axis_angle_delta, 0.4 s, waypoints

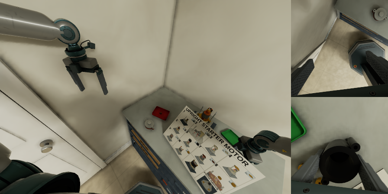R 451 -497 894, 0 0 -100, -99 12 0, 78. L 469 370 1290, 0 0 -100, 0 -100 0, 128. Base. Camera 136 17 1609, 72 16 -68, 21 -98 0

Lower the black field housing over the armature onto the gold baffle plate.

right position: 0.2 0.1 4.5; rotation: 0.36 0.82 0.46 0.1; gripper: 6.8
left position: 0.1 -0.1 0.0; rotation: -0.52 -0.85 -0.06 0.1
base: 0.0 0.0 0.0
